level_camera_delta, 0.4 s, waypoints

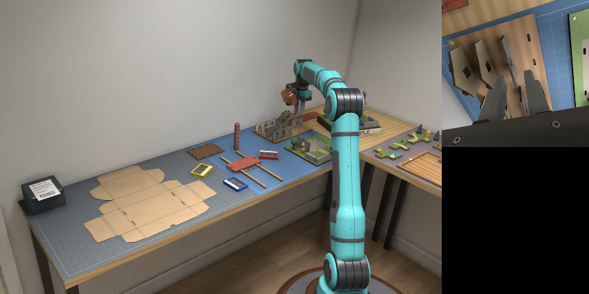R 411 837 1966, 0 100 0, 56 0 -83, 24. Base. Camera 942, 1 47 88, 100 -3 0

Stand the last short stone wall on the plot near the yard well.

R500549510500494500500 B500500500
